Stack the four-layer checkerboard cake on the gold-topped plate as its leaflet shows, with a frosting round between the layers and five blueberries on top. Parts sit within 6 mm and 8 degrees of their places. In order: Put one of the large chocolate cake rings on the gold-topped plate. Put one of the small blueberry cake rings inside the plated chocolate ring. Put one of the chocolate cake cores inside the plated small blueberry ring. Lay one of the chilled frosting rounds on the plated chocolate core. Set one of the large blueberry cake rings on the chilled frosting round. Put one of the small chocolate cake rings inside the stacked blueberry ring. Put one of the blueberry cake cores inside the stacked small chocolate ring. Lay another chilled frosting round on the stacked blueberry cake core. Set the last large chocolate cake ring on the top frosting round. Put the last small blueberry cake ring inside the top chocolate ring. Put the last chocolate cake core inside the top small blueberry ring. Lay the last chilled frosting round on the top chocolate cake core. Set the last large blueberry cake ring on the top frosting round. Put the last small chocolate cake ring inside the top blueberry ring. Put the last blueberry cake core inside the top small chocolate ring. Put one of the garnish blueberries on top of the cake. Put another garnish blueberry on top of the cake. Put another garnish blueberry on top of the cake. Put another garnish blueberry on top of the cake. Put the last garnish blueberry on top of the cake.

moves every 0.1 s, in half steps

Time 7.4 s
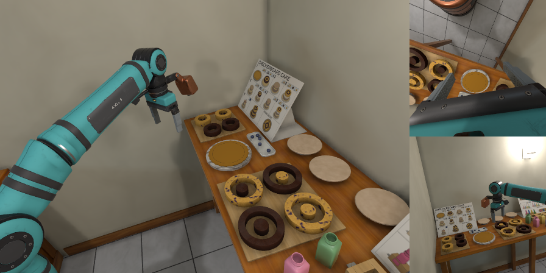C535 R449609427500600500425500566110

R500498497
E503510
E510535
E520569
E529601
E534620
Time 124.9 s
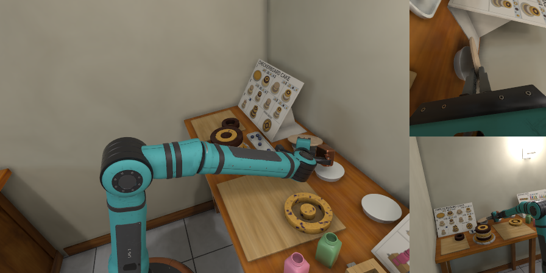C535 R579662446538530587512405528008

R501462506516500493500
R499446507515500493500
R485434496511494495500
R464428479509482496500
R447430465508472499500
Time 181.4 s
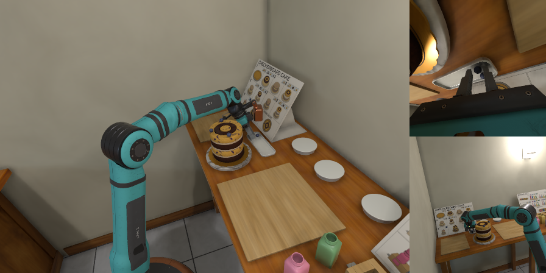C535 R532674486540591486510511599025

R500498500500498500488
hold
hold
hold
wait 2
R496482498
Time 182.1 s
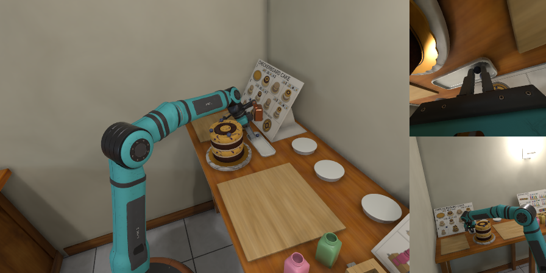C535 R532674486540591486509511599015

R494462499
R492428499
R492402497
R489382491
R485374485
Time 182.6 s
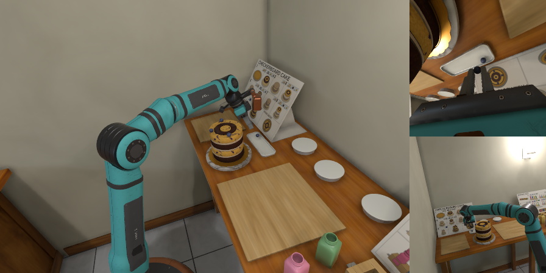C535 R531657485540591486509511599015

R476374478
R467378471
R454388458
R443398447
R434420438
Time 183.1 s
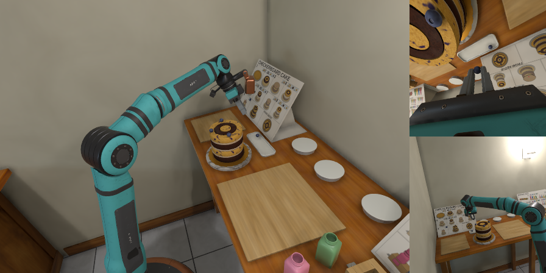C535 R522633477540591486509511599015

R426440433
R419470425
R415492423
R421516427
R432530438
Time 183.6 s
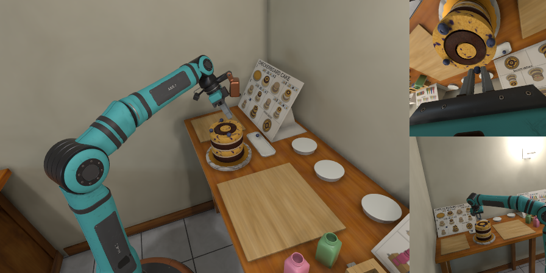C535 R505629462540590487509511599015

R454536458
R474534476
R489528489
R496520496
R496510496
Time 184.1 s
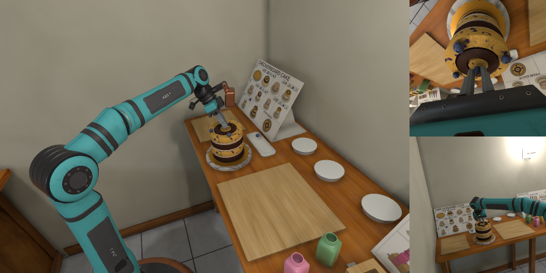C535 R500636458540591486509511599015

R498504498500502500509
hold
hold
hold
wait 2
R500480498
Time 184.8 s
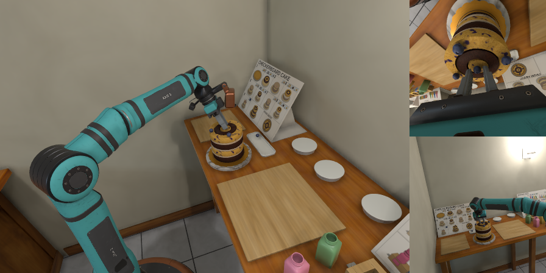C535 R500636458540591486510511599024

R504462502500502500500
R520454514504514504500
R539460528509528507500
R557478541511538509500
R567490548514542510500
